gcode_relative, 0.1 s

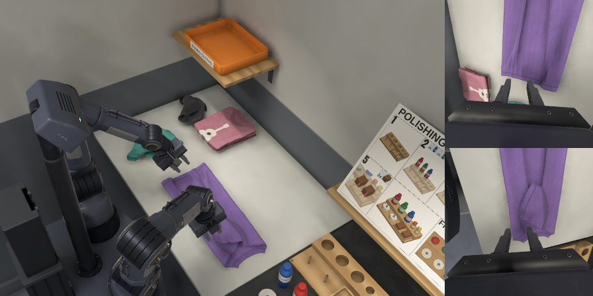R 339 -179 102, 24 0 -97, 97 0 24, 34. L 405 133 96, 47 0 -88, -88 1 -47, 34. Base. Camera -157 -914 1404, 40 57 -72, 83 -55 3

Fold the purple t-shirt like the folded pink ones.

T1 G91 G1 X1.7 Y0.5 Z-0.3 A0.1 B0.1 C0.5 S33.9
T2 G91 G1 X-1.1 Y0.7 Z-0.1 A-0.4 B0.7 C0.5 S33.9
